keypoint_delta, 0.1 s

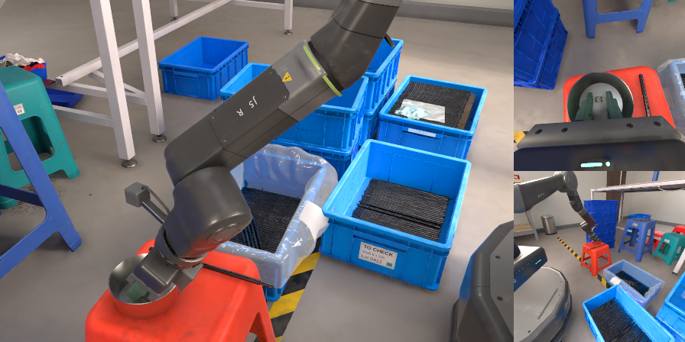R -174 524 497, -54 81 23, 38 0 92, 24. Camera 815, 0 54 84, 100 0 0

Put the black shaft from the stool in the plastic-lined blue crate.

R501496501
